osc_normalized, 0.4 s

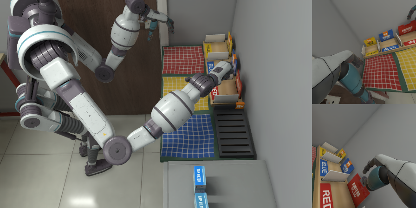R 823 -455 159, 56 6 -83, 75 38 54, 0, tips 25 66 146, 30 104 155, 7 50 80. L 654 -28 202, 0 0 -100, -100 0 0, 119, tips 21 14 152, 30 -130 154, 6 -130 154. Base. Camera 192 -1179 1125, 20 59 -78, 91 -41 -8

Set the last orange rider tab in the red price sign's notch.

[-0.018, -0.242, -0.049, -0.114, -0.028, 0.323, 1.00, 0.000, 0.000, 0.000, 0.000, 0.000, 0.000, 0.000, 0.000, 0.000, 0.000, 0.000, 0.000, 0.000, 0.000, 0.000, -1.00, 0.000, 0.000, 0.000, 0.000, 0.000, 0.000, 0.000, 0.000, 0.000, 0.000, 0.000, 0.000]
